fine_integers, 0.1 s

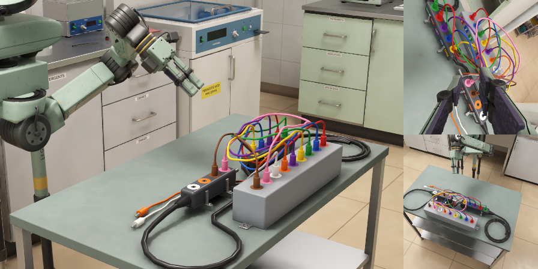R 672 187 1105, 67 31 -67, 73 -41 55, 26. Base. Camera 1684 -1161 1576, -55 76 -33, 81 59 1
67231,18747,110479,22059,16097,11864,2629,0,0,0

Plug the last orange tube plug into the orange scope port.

68124,13318,110455,22162,16367,9556,2630,4,18,0
